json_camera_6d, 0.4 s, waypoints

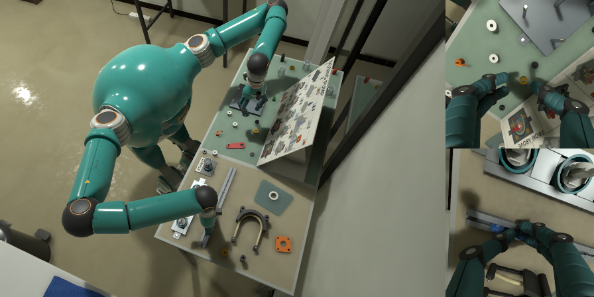R -47 257 937, 1 51 86, -2 -86 51, 8, tips 0 -14 145, 12 8 147, -12 14 147. L 117 -157 1083, 1 51 86, 94 -30 17, 30, tips 0 24 145, 12 -23 147, -12 -23 147. Base. Camera 965, 0 -51 -86
{"right": {"position": [-0.047, 0.257, 0.937], "rotation": [-1.000, 0.017, -0.003, -0.016, -0.861, 0.509], "gripper": 0.008, "thumb": [0.000, -0.014, 0.145], "index": [0.012, 0.008, 0.147], "middle": [-0.012, 0.014, 0.147]}, "left": {"position": [0.117, -0.157, 1.083], "rotation": [-0.349, -0.805, 0.481, 0.937, -0.302, 0.174], "gripper": 0.030, "thumb": [0.000, 0.024, 0.145], "index": [0.012, -0.023, 0.147], "middle": [-0.012, -0.023, 0.147]}, "base": [0.000, 0.000, 0.000]}

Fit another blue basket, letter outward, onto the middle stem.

{"right": {"position": [-0.048, 0.245, 0.918], "rotation": [-0.992, -0.108, 0.070, 0.129, -0.854, 0.504], "gripper": 0.000, "thumb": [0.000, -0.012, 0.145], "index": [0.012, 0.007, 0.147], "middle": [-0.012, 0.011, 0.146]}, "left": {"position": [0.118, -0.157, 1.083], "rotation": [-0.349, -0.805, 0.480, 0.937, -0.302, 0.174], "gripper": 0.030, "thumb": [0.000, 0.024, 0.146], "index": [0.012, -0.023, 0.147], "middle": [-0.012, -0.023, 0.147]}, "base": [0.000, 0.000, 0.000]}
